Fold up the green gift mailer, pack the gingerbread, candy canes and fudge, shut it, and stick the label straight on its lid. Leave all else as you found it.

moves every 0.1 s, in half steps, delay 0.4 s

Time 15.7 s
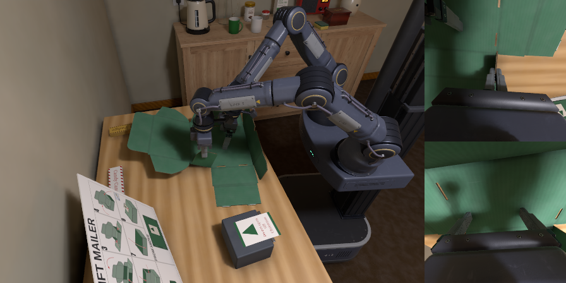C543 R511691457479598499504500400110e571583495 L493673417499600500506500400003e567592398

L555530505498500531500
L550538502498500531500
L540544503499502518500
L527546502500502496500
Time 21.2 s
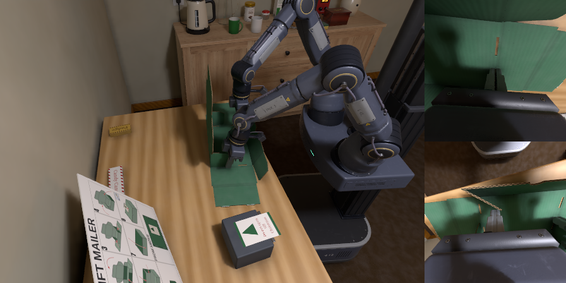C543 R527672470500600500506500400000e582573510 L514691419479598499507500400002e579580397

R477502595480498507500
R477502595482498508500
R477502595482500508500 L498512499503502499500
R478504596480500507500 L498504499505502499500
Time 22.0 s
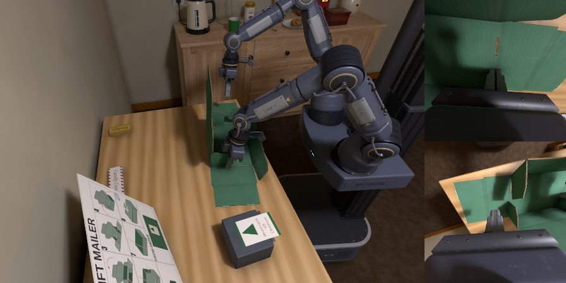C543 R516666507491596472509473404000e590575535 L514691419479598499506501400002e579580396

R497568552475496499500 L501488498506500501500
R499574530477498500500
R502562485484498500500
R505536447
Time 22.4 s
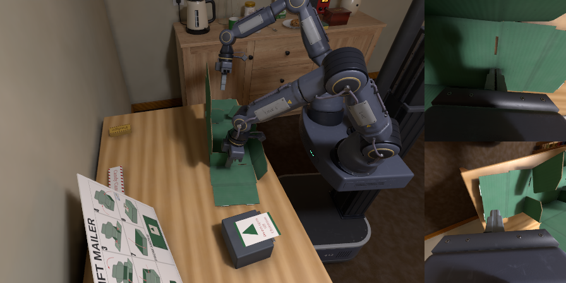C543 R513672524490590457511458410000e587581544 L514689418480598504506506400002e580579393

R506498439
R505472452500500500500
R505474473
R503488483
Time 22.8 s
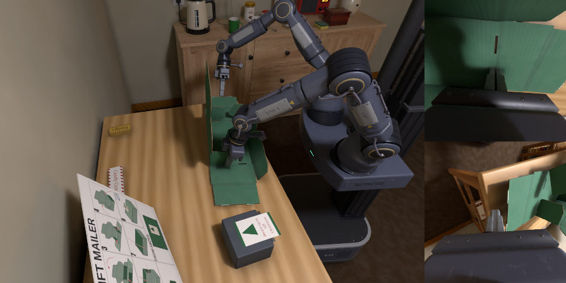C543 R512687528492581442513443419000e580593553 L514687418480598506506507400002e581579391

L501498510
hold
R501500494
R502488489 L500502507503504502500
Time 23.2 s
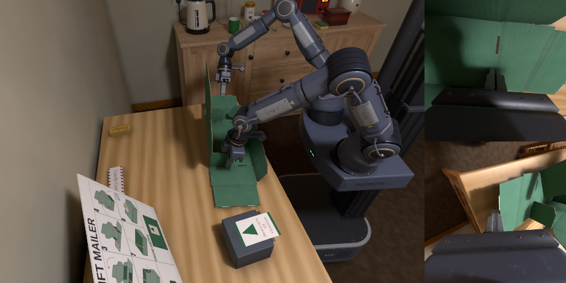C543 R513684521492581442513444418000e582590551 L514687417480598504508506400002e581579392

R502466480 L501510505499502502500
R507454472502514497522 L501516505496502502500
R514454471509542489500 L503518506496504502500
R525458473514560485540 L502518504495504501500
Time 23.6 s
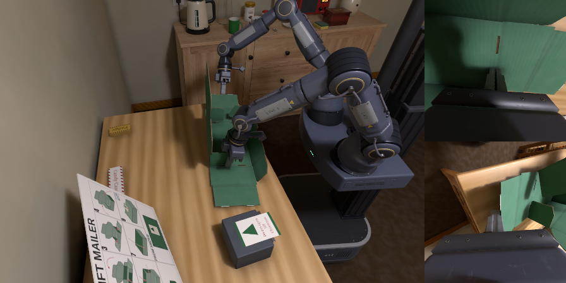C543 R513684520492581442513443419000e581590551 L514687417480598505507506400002e581579392

R533458475515568486540 L503520502495502501500
R537462476513564489540 L503522499494500503500
R540464472512560495540
R543470467510554499540
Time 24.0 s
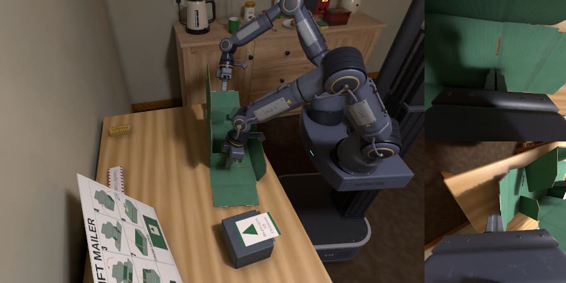C543 R515675515485584448493446416000e590579544 L513690418480598502506503400002e578580395

R542478464505548499539
R543484458503546499540
R543488454502542501532
R539490437502538501500
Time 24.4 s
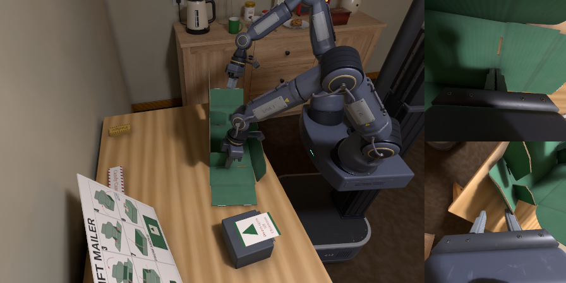C543 R522668511472589464456455422049e601570536 L513691419478598499506501400002e578580397

R529492419502532501500
R519496412501528503500
R514504406501526505500
R511516414501528505500
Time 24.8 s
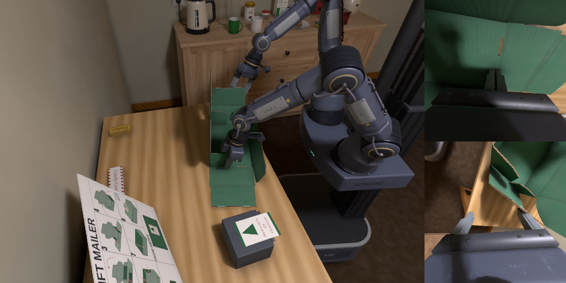C543 R532664504460590481428456446108e616564531 L513690418479598502506503400002e578580394

R502524434499530506500e468492423
R488526449497524505500e465496421
R466516466497510501500e460502446
R454510480499502495500
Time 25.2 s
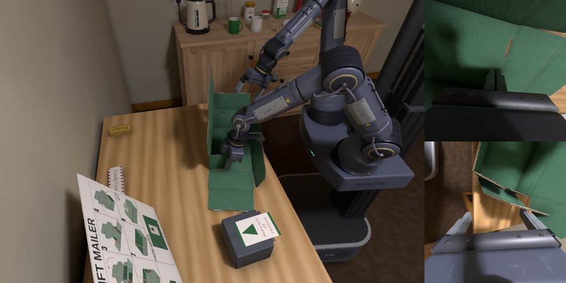C543 R536664487453588492418454465110e613562522 L513691417478598498508500400003e578580397

R451506485500498493500
R461508484501498487500
R476514477502498478500
R492524474500498472500
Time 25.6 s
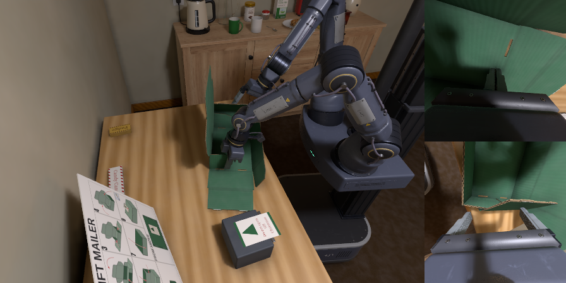C543 R533668478450587498416451478110e607562511 L513691417478598498508500400003e578580397

R494534471497500473500
R496542472496502479500
R496554479498504480500
R502566489502494478500
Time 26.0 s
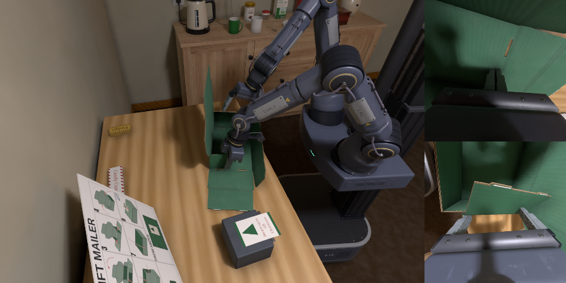C543 R525670475463593500410464476110e595566509 L513691417478598498508500400003e578580397

R497502498500500500500 L497502498500500500500 B500500500
hold
hold
hold
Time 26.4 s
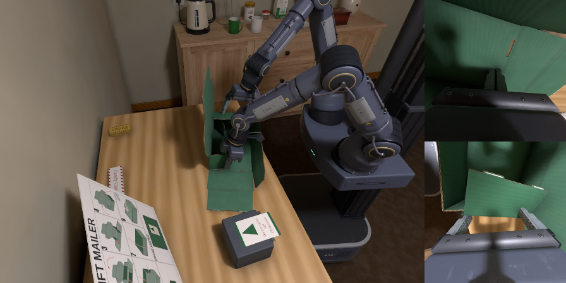C543 R524671474469595499408469475109e592567509 L513691417479598498509500400003e577580397

hold
hold
hold
hold
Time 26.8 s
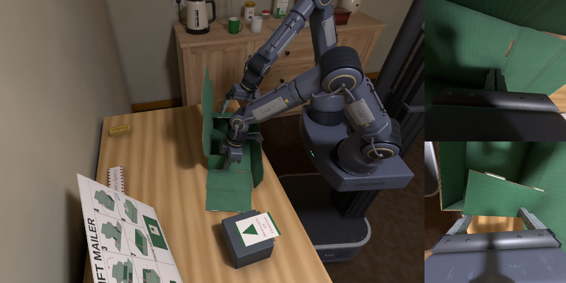C543 R523670473466594498409466475109e595566509 L512691416479598498510500401002e578580397

hold
hold
hold
hold
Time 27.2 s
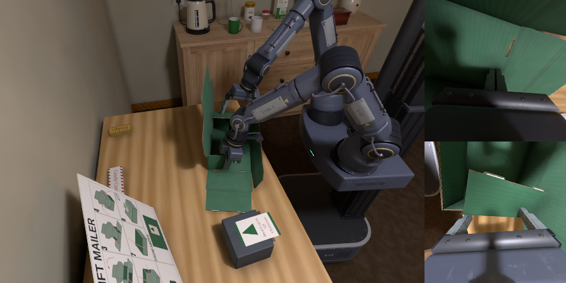C543 R524670473467594498409467475109e594566509 L512691416478598498511500401002e578580397

hold
R529498506505508503460 L504508505500504500525
R557488510507516511460 L504514505
R573486506505516515460 L506520501
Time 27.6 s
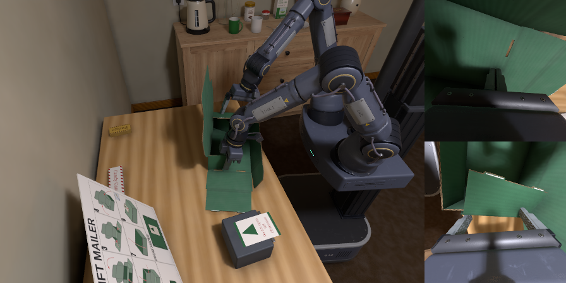C543 R524670473467594498409468475109e594566509 L512691416479598498511500401002e578580397

R569492497501512514510 L506526501
R552500475496512514500 L505528496
R527502458496514511500 L505528487498500496500
R495504465497510505500 L505528487
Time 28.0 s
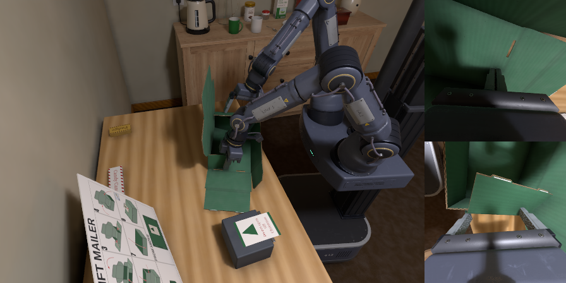C543 R529669474463593503409464479110e600564508 L511691417478598498510501400002e578580397

R465506484499504497500
R451506492498500492500
R454506492498498492500
R469504493
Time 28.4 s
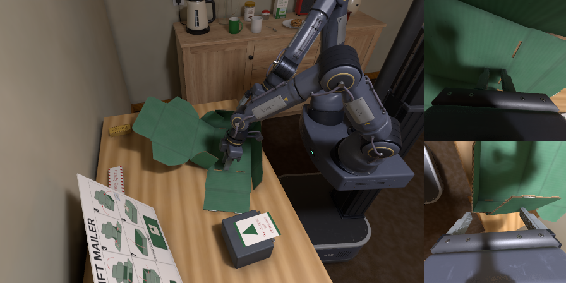C543 R540668470454588505412454488110e608561504 L511691419478597499509501400026e577580398

hold
hold
hold
R500462496504492489500
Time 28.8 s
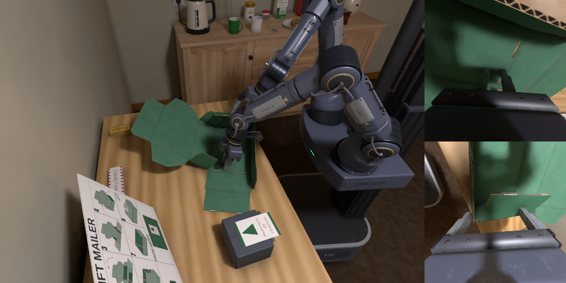C543 R532669468458590505410458490110e602563501 L511691419478597499509501400026e577580398

R501430491508480479500
R493440480511464477500
R483472467514452480500
R475490460515446483500
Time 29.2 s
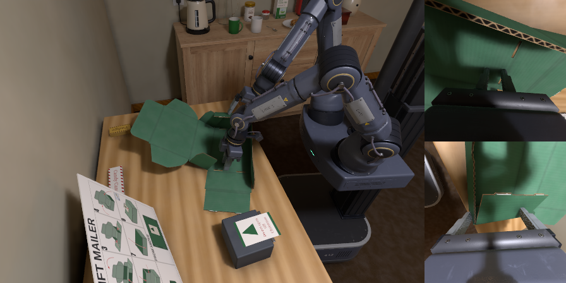C543 R530670468458591505410458490110e600564500 L511691419478597499509501400026e577580398

R470496459515444483500
R467508465515446483500
R467518474519448483500
R465526484521448484500
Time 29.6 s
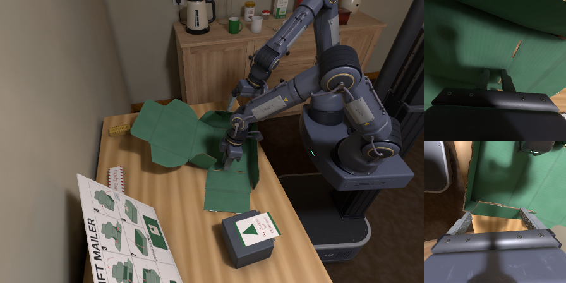C543 R529659464471596504410474466110e598565505 L511691419478597499509501400026e577580398

R466530491519452488500
R479520497511470493500
R492508498
R498502499
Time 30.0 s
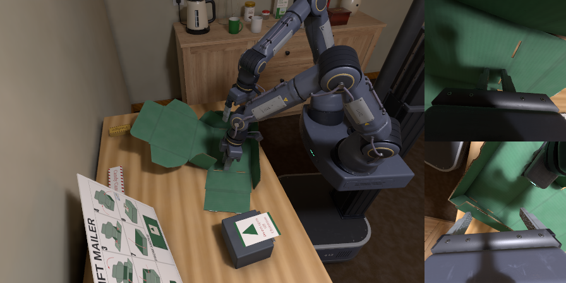C543 R521661456483598508433494426110e583573498 L511691419478598499509501400027e577580398

hold
R498496499501498503460
R497472498499484502460
R495446497497470501460e511488529
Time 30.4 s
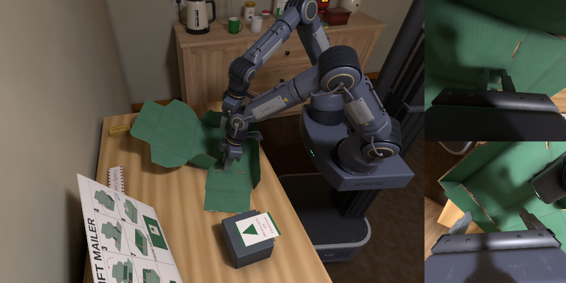C543 R517664456487598512447503415110e579576496 L511691419478598499509501400027e578580398

R492436493497464501500e509490528
R489446487499464502492e503494518
R490490485499466502500 L506520494
R493536489500470500500 L505514499499502497512
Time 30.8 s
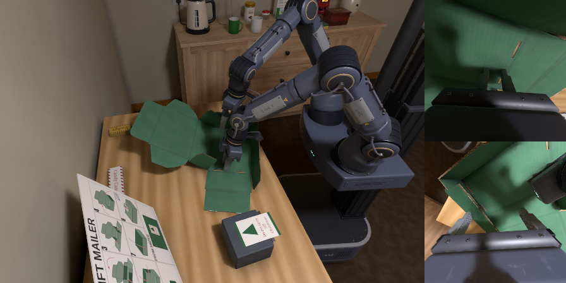C543 R517660456485598511454503411110e580574499 L511691419478598499509501400027e577580398

R497576494500480500500 L505504499499508497500
R500594496500490500500 L504496493499518497500
R503600502500496500500 L501494475498528499500
R505602503 L496492463500532500500
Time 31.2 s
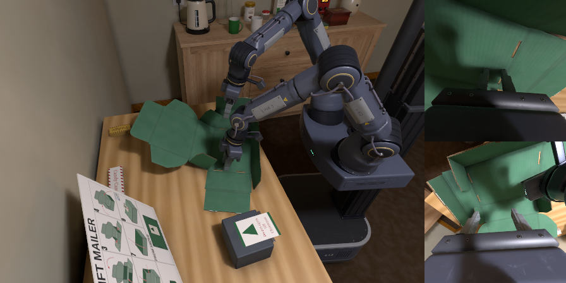C543 R515654453483598505479501402070e579575501 L511691419478598499509500400027e577580398

R506604501497498501500 L498496471500522500500
R503598502 L497494489
R503568502500498500500 L484470504498502492500
R502530501 L465444508497500482500
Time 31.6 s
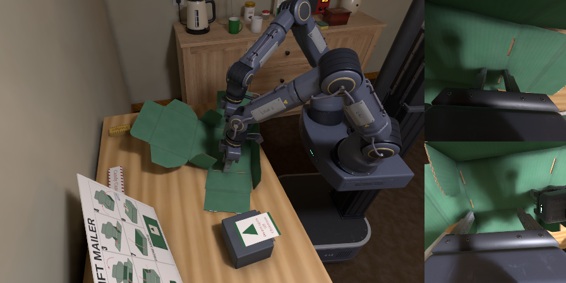C543 R514674453483598504486502401099e573580498 L511690415480598501494500400039e578581391

R502516501 L448440509496500479500
R502522501 L435452508498500480500
R502526501 L427464510498500483500
R502530501 L427470510499498486500
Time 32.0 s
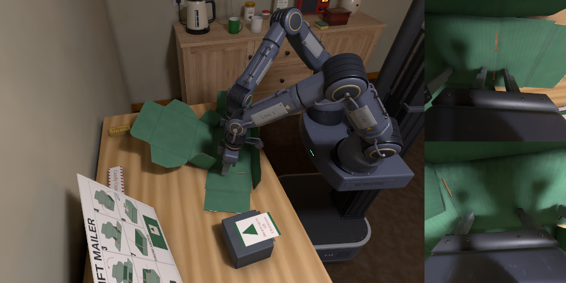C543 R515691453483598503487501401099e568585495 L509687413482598502487500401039e578581389

R503532502 L455482509498498492500
L485494503
L498500499
L499500497500500500477
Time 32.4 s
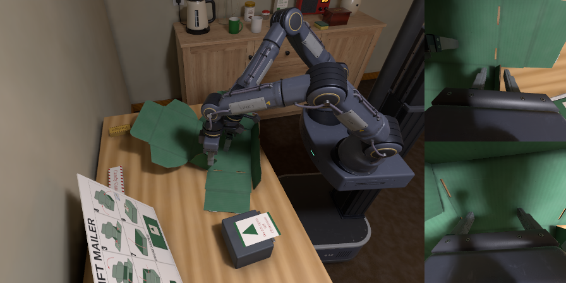C543 R515691453482598502488500401099e568585495 L494675415498600500487500401039e565594396

hold
hold
hold
hold
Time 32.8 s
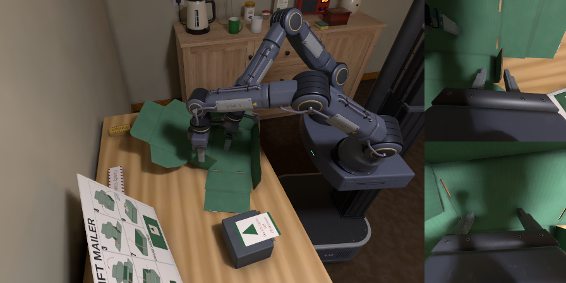C543 R515691453482598502488500401099e568585495 L490674416501600500487500401039e563596397

hold
hold
hold
L499496497501500503497
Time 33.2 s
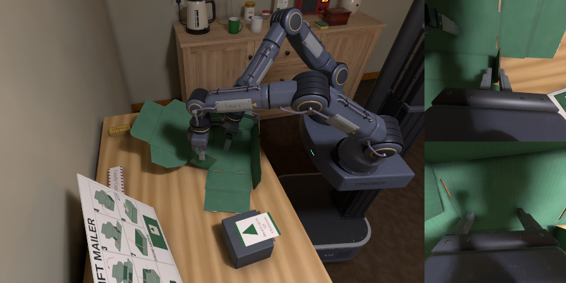C543 R515691453482598502488500401099e568585495 L490674415501600500487500401016e563596397

L498496492501498503500
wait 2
L505498499
L513496498
L520496498500500500497
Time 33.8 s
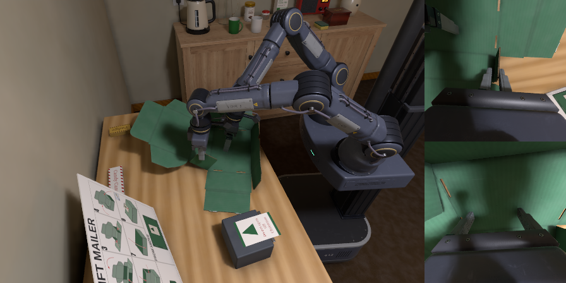C543 R515691453482598502488500401099e568585495 L490673414500600500488500401016e564596396

L527496497501500503500
L535500495501500510497
L541502494502500517500
L543508493503500523497
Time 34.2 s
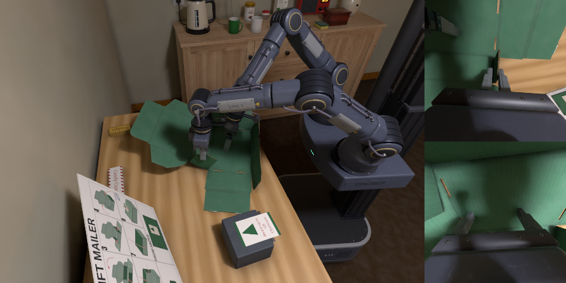C543 R515691453482598502488500401099e568585495 L492673414500600500488500401009e565594396

L543514493503500527500
L548522493502500524500
L548528493501500522500
L543534493502500520500
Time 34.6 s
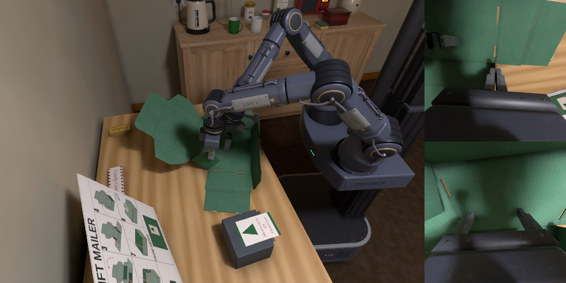C543 R515691453482598502488500401099e568585495 L499673413490599501488500401003e572586392

L541540494502500513508
L533548496499500490500
L523556497497498470500
R502532501 L506558497497500466500
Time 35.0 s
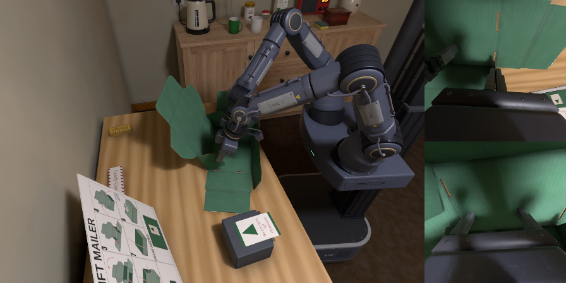C543 R515691453482598502488500401099e568585495 L506676413465594504488500401002e584576389

L494554499496500472500
L488542500498500483500
L488532500
L491528499499500497500
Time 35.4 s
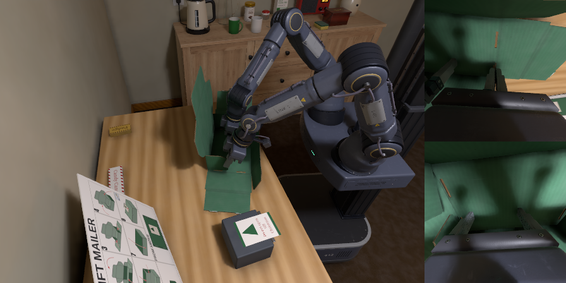C543 R515691453482598502488500401099e568585495 L512685412471596504488500401003e583577389

L493524500
L493524500
L494524499
L494524499
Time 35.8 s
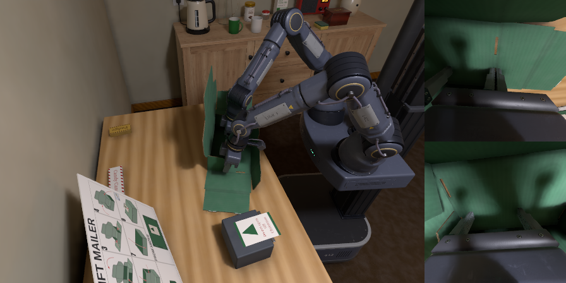C543 R514691453482598502487500401099e568585495 L511690412478598503488500401003e579580389

hold
hold
R508486502503502499511 L494524499498500499490
R511440504502508501500
R510400503500510504500e547454527
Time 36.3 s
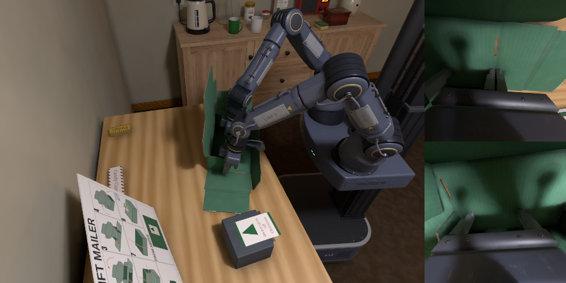C543 R514691453481598502487500401099e568585495 L511691412478598503488500401003e578581389

R513390505500510504500e549454531 L496524500
R519392516497514505500
R525402529496518507500
R532418549493526508500
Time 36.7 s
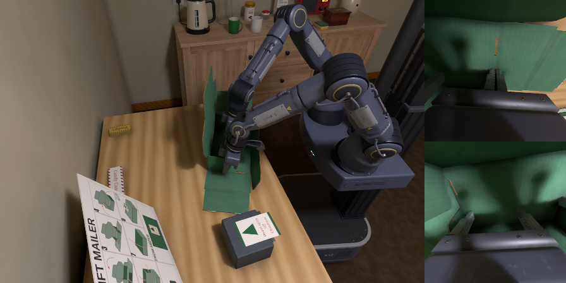C543 R516683453481598504484501401099e571582496 L511691412479598503488500401003e578581390

R538430562491532507500
R543440574489534507500
R545448577489536507500
R545466585489536507500
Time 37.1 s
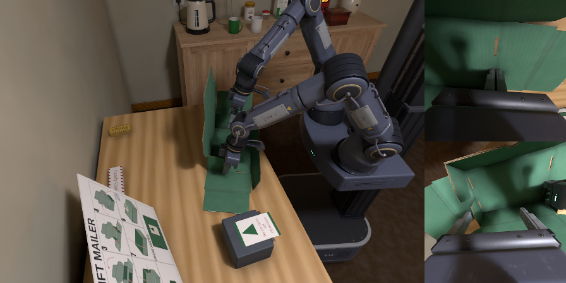C543 R522659459476597503469496405110e587569507 L511691412478598503488500401002e578581390

R545482589487534506500
R546494596487532506500
R544504595487532506500
R541514592485532505500
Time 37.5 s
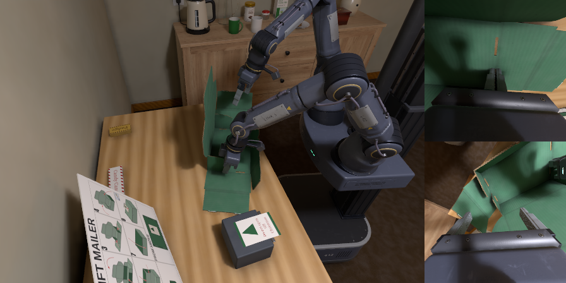C543 R530648474471596502449487415110e601564517 L511691412478598503488500401002e578581389

R537526582485532505500
R527554560486528508500
R515582534488522509500
R504602514488518509500
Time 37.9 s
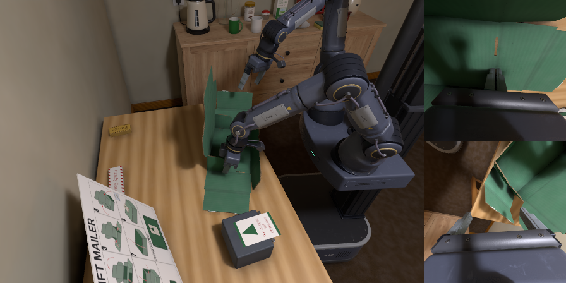C543 R541648497466594499429474434110e624563532 L511691412478598503488500401002e578581389

R499600502489516507500
R500564496493508505500 L496524500
R500522496
hold
